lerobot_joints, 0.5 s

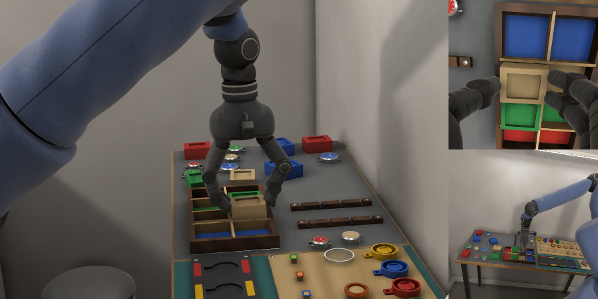R joints 137 29 -127 125 -61 26 33, 616 -139 57, 0 -4 -100, -82 57 -3, 55, tips 0 -39 176, 15 38 178, -15 38 178. Torso joints 416. Base. Camera -156 -1076 550, 58 75 -32, 78 -62 -5
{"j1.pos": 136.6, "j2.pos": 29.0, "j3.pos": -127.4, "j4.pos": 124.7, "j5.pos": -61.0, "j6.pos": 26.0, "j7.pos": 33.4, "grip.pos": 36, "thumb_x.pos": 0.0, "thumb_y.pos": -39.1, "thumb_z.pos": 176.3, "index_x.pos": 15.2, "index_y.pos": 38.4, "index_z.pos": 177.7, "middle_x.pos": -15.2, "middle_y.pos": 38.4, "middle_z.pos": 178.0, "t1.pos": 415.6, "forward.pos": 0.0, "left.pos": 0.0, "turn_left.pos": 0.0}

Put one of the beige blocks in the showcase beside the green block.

{"j1.pos": 134.8, "j2.pos": 30.6, "j3.pos": -126.2, "j4.pos": 125.0, "j5.pos": -61.5, "j6.pos": 24.6, "j7.pos": 33.0, "grip.pos": 38, "thumb_x.pos": 0.0, "thumb_y.pos": -41.5, "thumb_z.pos": 176.3, "index_x.pos": 15.2, "index_y.pos": 40.6, "index_z.pos": 177.8, "middle_x.pos": -15.2, "middle_y.pos": 40.4, "middle_z.pos": 178.0, "t1.pos": 414.6, "forward.pos": -0.1, "left.pos": -0.2, "turn_left.pos": 0.0}
